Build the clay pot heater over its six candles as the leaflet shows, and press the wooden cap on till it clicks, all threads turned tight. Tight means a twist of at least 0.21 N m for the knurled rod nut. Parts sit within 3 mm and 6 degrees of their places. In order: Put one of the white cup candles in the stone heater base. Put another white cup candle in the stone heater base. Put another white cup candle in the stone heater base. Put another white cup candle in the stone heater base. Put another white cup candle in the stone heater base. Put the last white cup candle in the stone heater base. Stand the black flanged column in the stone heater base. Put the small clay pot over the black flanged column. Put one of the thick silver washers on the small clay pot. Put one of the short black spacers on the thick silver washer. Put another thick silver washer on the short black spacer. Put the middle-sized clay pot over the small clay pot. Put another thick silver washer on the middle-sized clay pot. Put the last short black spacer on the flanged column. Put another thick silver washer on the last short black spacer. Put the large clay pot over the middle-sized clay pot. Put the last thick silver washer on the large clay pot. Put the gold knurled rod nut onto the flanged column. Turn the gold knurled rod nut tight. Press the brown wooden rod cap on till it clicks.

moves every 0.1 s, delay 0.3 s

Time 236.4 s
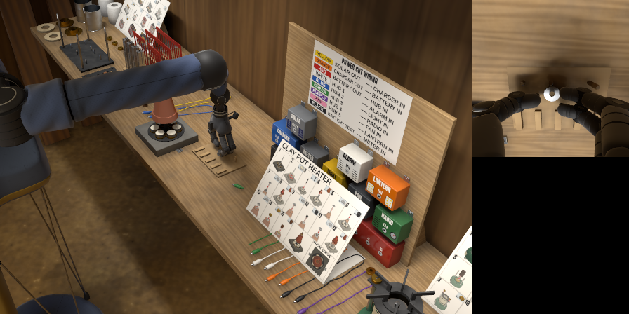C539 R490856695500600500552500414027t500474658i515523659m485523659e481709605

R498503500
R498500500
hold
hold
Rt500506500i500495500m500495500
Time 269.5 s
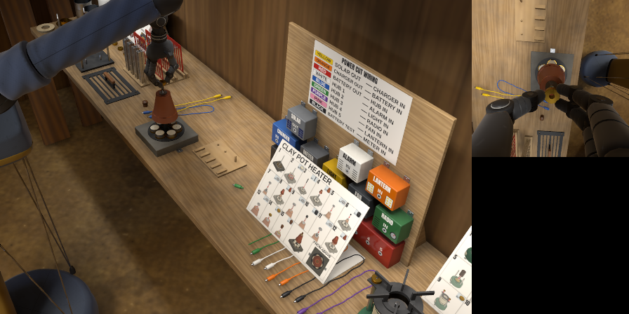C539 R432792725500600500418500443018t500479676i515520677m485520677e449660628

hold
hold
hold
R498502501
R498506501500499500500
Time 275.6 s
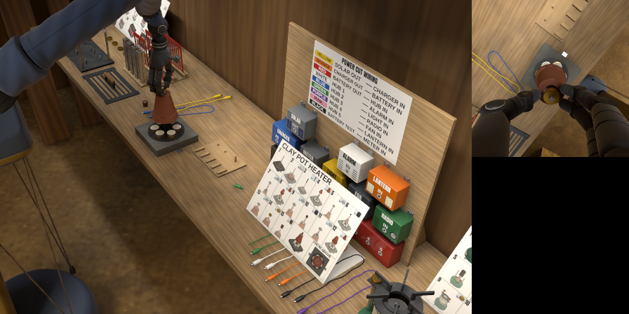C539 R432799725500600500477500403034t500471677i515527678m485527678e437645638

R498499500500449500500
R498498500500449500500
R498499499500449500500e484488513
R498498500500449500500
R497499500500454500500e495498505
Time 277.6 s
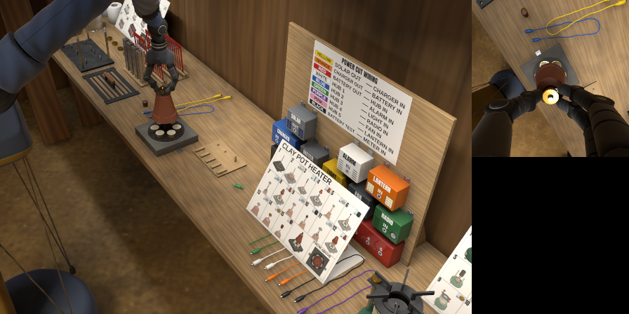C539 R431799724499600500600501501022t500476678i515521678m485521678e432639641

R498499501500521500500t500514496i500495497m500494497e525531486
R499499501500535500500t500515495i500492497m500491496
R499499501500546500500t500513495
R499499501500550500500
R499499501500550500500
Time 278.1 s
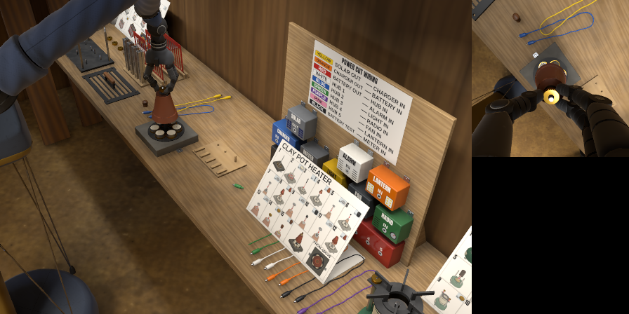C539 R431799725500600500597500476019t500478677i515519678m485520678e442650635

R499499501500549500500e510517496
R499498501500549499500m500491497
R499499500500549499500
R499499500500549500500
R499498500500550500500e508517496
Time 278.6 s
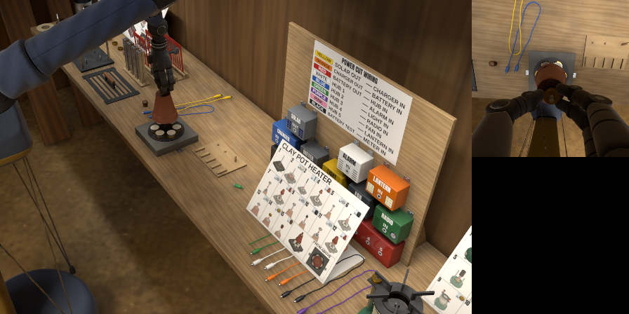C539 R432799725499600500540500408019t500478677i515519678m485520678e448659631

R499498500500549500500
R499499500500548500500
R499499500500549500500e507516497
R499498500500549500500
R498499500500546500500e503507499
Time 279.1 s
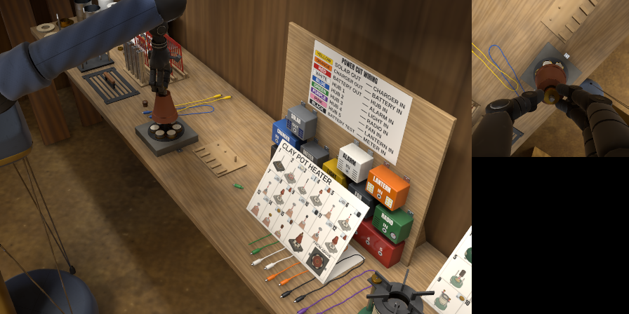C539 R432799725500600500451500413019t500478677i515519678m485520678e453668628

R498499500500544500500
R498498500500545499500e503509500
R498498500500548500500
R498499500500549500500
R498499500500549500500e505515498
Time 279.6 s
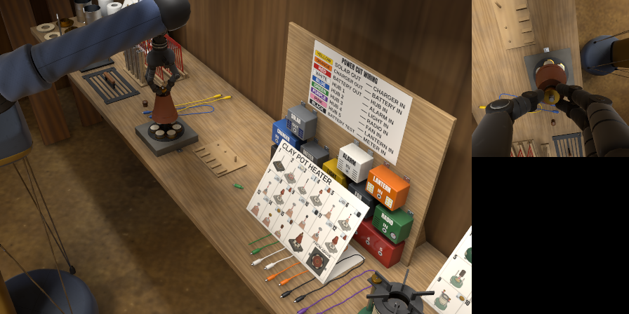C539 R432799725500600500402500481019t500478676i515519678m485520678e455673627

R497499500500549500500
R497498501500549500500
R498498501500549500500e504513498
R498499501500549500500
R497498501500549500500
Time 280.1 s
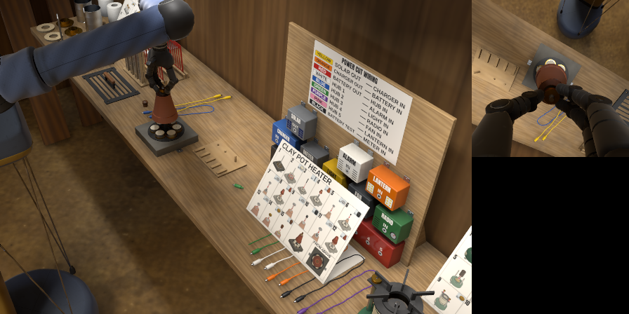C539 R432800724500600500425500566019t500478677i515519678m485520678e457681625

R497498501500549500500e503513499
R498499501500549500500
R498498501500546499500e499498502
R498498501500540499500e494478504
R498498501500527500500e493477505
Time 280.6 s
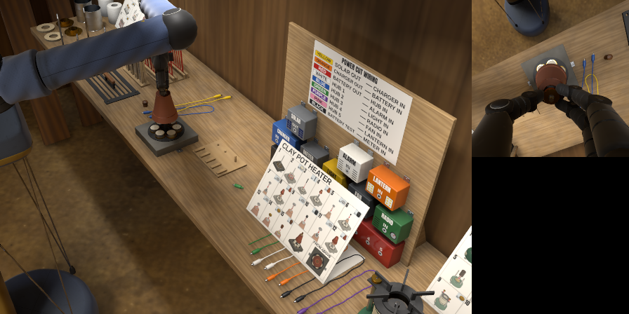C539 R432800724499600500507500600019t500478677i515519678m485519678e459687624

R498498501500512500500
hold
hold
R499498501500498500500t500509497i500494498m500494498
R498498501500496500500t500503499i500498499m500498499
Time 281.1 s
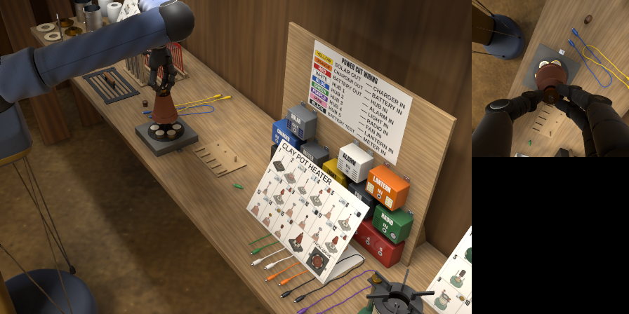C539 R431800724500600500555500584019t500478677i515519678m485519678e457680626

R498498500500491500500t500499500i500501500m500501500
R499499500500484500500t500498500i500502500m500502500e499495499
R499499500500471500500t500497500i500503500m500503500
R498498500500460500500t500496500i500505500m500505500
R499499500500454500500t500495499i500506500m500506500e496489503
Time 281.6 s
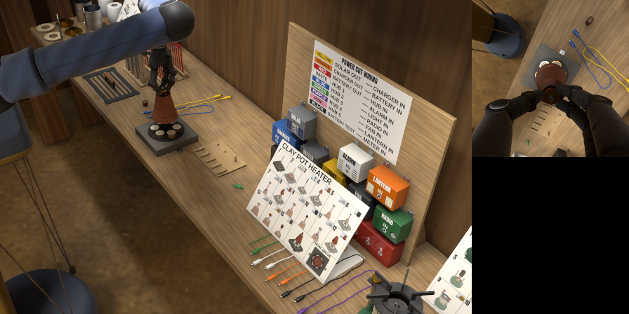C539 R432800724500600500547500589022t500476677i515520678m485520678e457678626

R499499501500453500500t500497499
R499498500500452499500t500499500e494486504
R499498500500451500500
R499498500500452500500e495488502
R499499501500452500500
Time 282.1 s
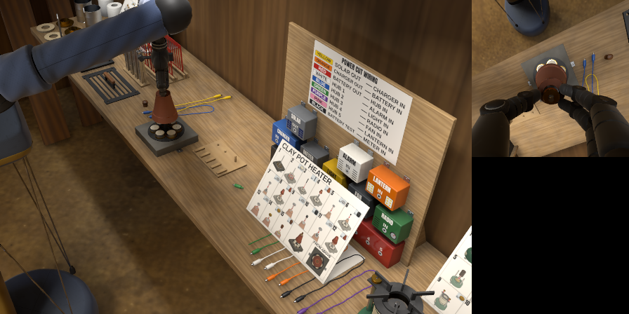C539 R432800724500600500471500596034t500471676i515527678m485527678e454671627

R499499501500452500500e493488506
R499499501500452500500
R498498501500451500500e492485506
R498498500500451500500
R499498501500451499500
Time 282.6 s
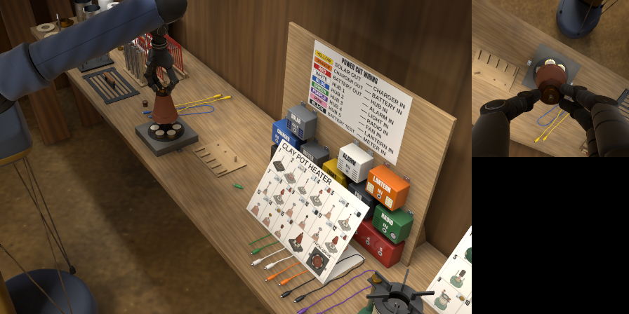C539 R432800724500600500407500536034t500471677i515527678m485527678e450664629

R498499501500451499500e492487506
R498498501500449500500
R498499500500449500500e490485507
R498499501500449500500
R498498501500449500500
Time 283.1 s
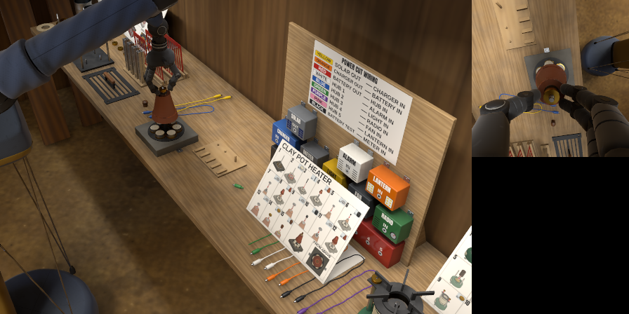C539 R432799725500600500415500447034t500471677i515527678m485527678e445655633

R498498500500449500500e488486508
R497498499500449500500
R497498500500449500500
R498499500500449500500e487486511
R499499500500450500500
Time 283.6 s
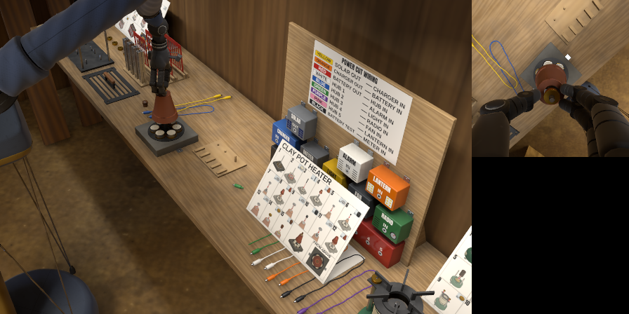C539 R432800725500600500494500400034t500471677i515527678m485527678e438646637

R498498500500450500500
R498499500500449500500e484487512
R499498500500449500500
R498498499500454500500e494496506
R498498499500461500500e511510494
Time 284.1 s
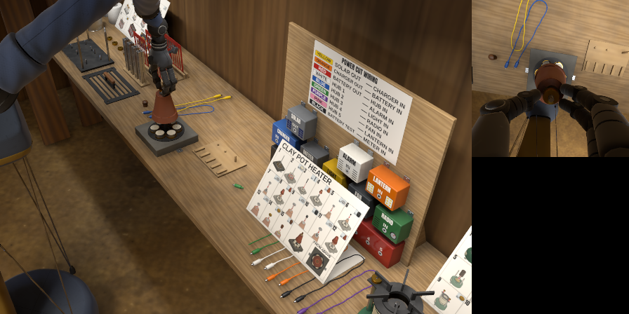C539 R431800725500600500578500438034t500471677i515527678m485527678e430637643

R498500499500473500500e517517491
R500500499500487500500
hold
hold
hold
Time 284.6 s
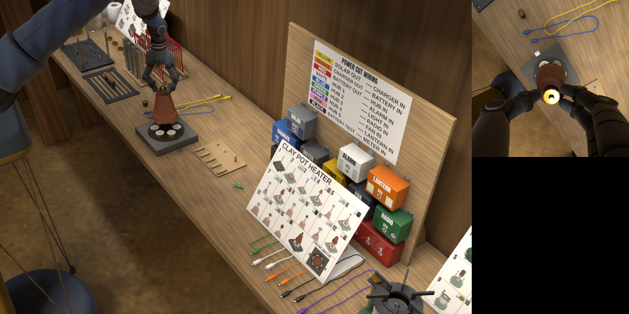C539 R431800724500600500600500502034t500471677i515527678m485527678e431639641

hold
hold
R500499499
hold
hold
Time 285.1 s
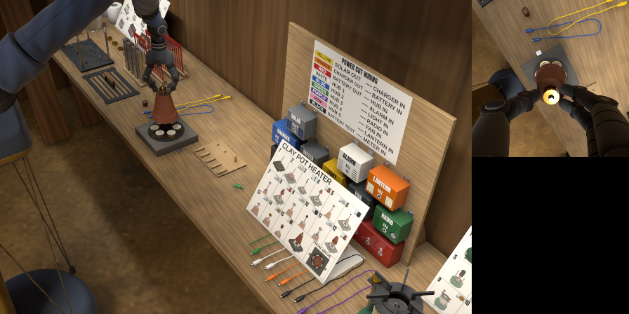C539 R431799724500600500600500504034t500471677i515527678m485527678e431638641

hold
R498499500500501500500t500504500i500496500m500497500e507508498
R498499500500502500500t500505500i500495500m500496500e511512495
R498499500500502500500t500505500e511513495
R499499500500502499500t500505500i500495500m500496500e510512496
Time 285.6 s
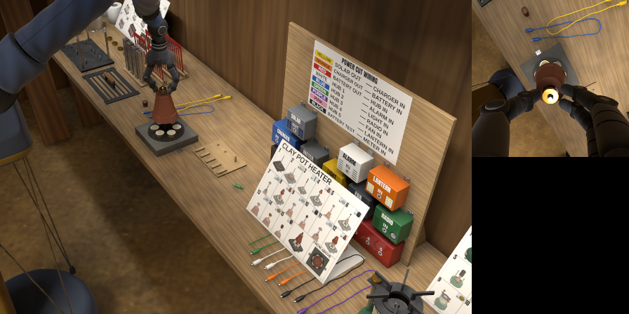C539 R431799724500600500600500503032t500472677i515527678m485527678e432639641

R498499500500502499500t500500499i500495500m500496500e510512496
R498499501500504500500t500500499i500495500m500496500e511514495
R499499501500511500500i500499500m500496501e518524491
R498499501500520500500i500501500m500496500e524532486
R498499500500533500500m500499500
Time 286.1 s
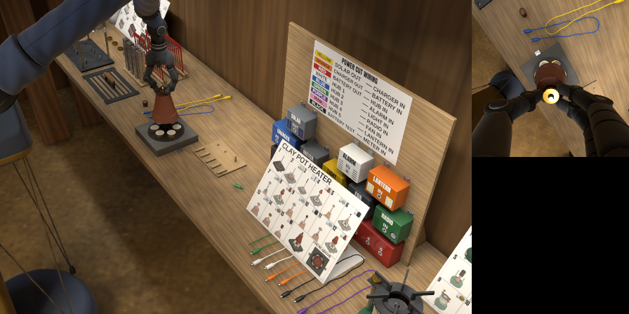C539 R431800724500600500600500498023t500475676i515520678m485521678e437645637

R499499500500543500500t500504499i500495499m500498499
R498498501500548500500t500508498i500491498m500495498
R498499502500549500500t500512496i500489497m500492497
R499499502500549500500i500491497
R499499501500549500500t500511496i500490496m500492497
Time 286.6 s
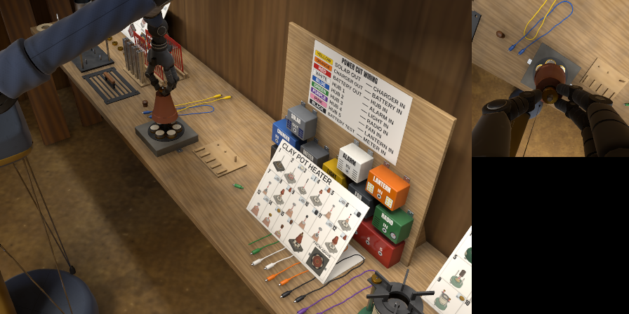C539 R431800724499600500579501438021t500475676i515518678m485518678e447657631

R500499501500549499500e508517498
R500499501500549500500
R500499501500549500500i500491497e507515497
R500499500500549500500
R500499500500549499500
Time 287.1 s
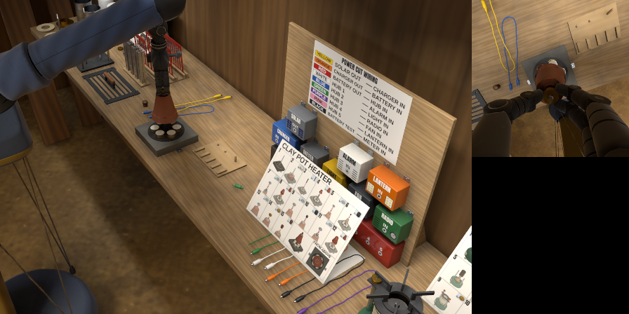C539 R431800724500600500499500400019t500476676i515518678m485517677e452666628

R500499500500547500500e503508499
R500498500500544500500
R500498499500544500500e503508499
R500499499500547500500
R500499499500549500500
